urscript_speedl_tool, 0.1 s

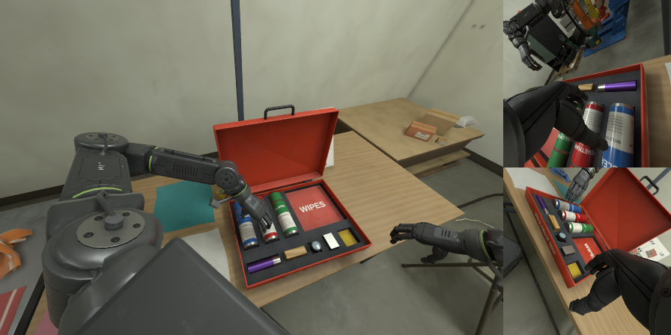R 429 484 158, -1 100 0, -70 -1 71, 60, tips 13 3 105, 18 75 106, 3 76 105, -11 76 102, -23 77 91. L 7 530 258, 0 100 0, -86 1 51, 74, tips 13 4 105, 18 -82 105, 3 -83 105, -10 -83 102, -23 -81 89. Base. Head 35 46. Camera 645, 0 72 70, 100 0 0

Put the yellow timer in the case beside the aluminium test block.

speedl(in_tool([0.000, 0.000, 0.000, 0.00, 0.00, 0.00]), a=5) # right
rq_move(66) # right
set_thumb([0.000, 0.000, 0.000]) # right
set_index([0.000, 0.000, 0.000]) # right
set_middle([0.000, 0.000, 0.000]) # right
set_ring([0.000, 0.000, 0.000]) # right
set_little([0.000, 0.000, 0.000]) # right
speedl(in_tool([0.050, 0.189, 0.009, 0.00, 0.02, -0.68]), a=5) # left
rq_move(19) # left
set_thumb([0.000, 0.000, 0.000]) # left
set_index([0.000, 0.000, 0.000]) # left
set_middle([0.000, 0.000, 0.000]) # left
set_ring([0.000, 0.000, 0.000]) # left
set_little([0.000, 0.000, 0.000]) # left
set_base([0.000, 0.000, 0.00])
set_head([0.00, 0.00])
